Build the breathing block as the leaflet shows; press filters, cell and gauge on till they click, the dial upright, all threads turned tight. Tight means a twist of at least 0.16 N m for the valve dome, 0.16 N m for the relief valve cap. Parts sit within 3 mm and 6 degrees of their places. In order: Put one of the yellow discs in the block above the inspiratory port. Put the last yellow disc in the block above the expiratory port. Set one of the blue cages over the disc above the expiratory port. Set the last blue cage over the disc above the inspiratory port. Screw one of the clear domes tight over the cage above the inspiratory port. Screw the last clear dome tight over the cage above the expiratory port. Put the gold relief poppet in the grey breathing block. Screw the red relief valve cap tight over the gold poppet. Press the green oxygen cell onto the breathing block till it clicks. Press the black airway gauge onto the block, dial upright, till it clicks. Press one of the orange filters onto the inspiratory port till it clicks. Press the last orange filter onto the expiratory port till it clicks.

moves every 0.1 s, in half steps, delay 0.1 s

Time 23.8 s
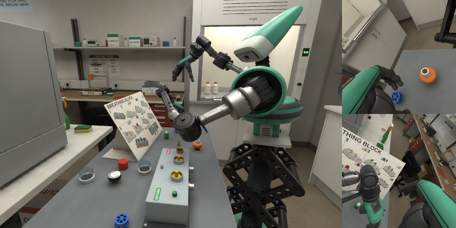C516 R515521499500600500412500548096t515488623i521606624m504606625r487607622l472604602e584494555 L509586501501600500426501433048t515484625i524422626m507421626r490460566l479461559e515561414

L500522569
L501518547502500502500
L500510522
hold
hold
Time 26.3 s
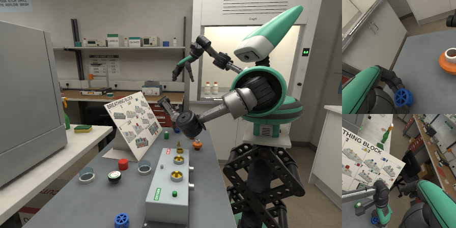C516 R515521499500600500412500548096t515488623i521606624m504606625r487607622l472604602e584494555 L509604517500600500425500434029t515476624i524431625m506432625r491460563l479461557e518563427

Lt501485496i499509498m500506498r500500497l500500498
L501490496r499500497l500500498
L501468484l500500498
L500448461r500499498l500499498
L497442426
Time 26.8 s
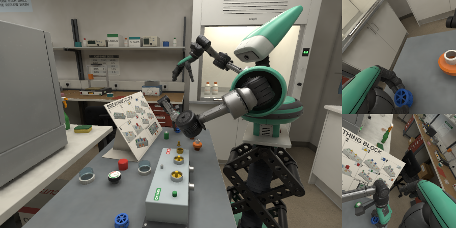C516 R515521499500600500412500548096t515488623i521606624m504606625r487607622l472604602e584494555 L509602516500600500425500434029t515476624i524431626m506432625r490460559l479460553e518563426

L497448393498498498500t501483496i499510498r500499498l500499499
L497454375t501481495i499511497m500508497r499499499l500499499
L498460367t502479494i498512497m500509497
L497462365t502478494r500498499l500499499
L497464365498498498500i498512497
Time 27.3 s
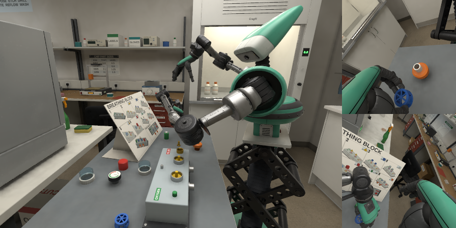C516 R515521499500600500412500548096t515488623i521606624m504606625r487607622l472604602e584494555 L508589491500600500426500433029t514476624i524432626m506432625r490459557l478459551e516562403

L497466365e527464379
L497470363e534452380
L497472363498500498500e542442382
L497472363
L497474363498498498500
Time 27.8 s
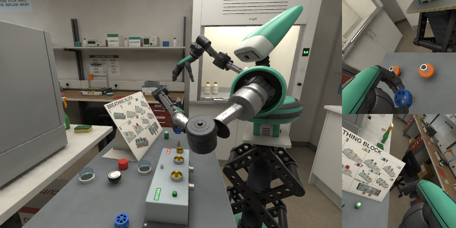C516 R515521499500600500412500548096t515488623i521606624m504606625r487607622l472604602e584494555 L507580457500600500427500432029t514476624i524432626m506432625r490457556l478458551e524552372

L496474360498498498500
L496478360
L497480363498498498500e578318446
L497482365
L496486371t502483496i499510497m500507498
